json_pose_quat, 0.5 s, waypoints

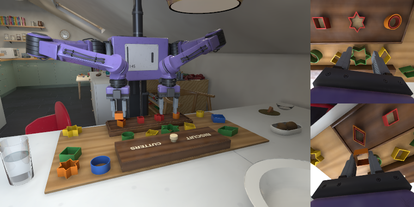R 388 -194 103, 0 0 -100, 33 94 0, 35. L 421 29 100, 0 0 -100, 21 98 0, 56. Base. Camera 1150 -332 366, -89 36 -27, 37 93 1
{"right": {"position": [0.388, -0.194, 0.103], "rotation": [0.002, 0.167, 0.986, -0.002], "gripper": 0.035}, "left": {"position": [0.421, 0.029, 0.100], "rotation": [0.001, -0.104, -0.995, 0.002], "gripper": 0.056}, "base": [0.000, 0.000, 0.000]}

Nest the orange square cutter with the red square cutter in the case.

{"right": {"position": [0.348, -0.092, 0.096], "rotation": [0.000, 0.039, 0.999, 0.001], "gripper": 0.032}, "left": {"position": [0.477, 0.118, 0.075], "rotation": [0.000, -0.189, -0.982, -0.002]}}
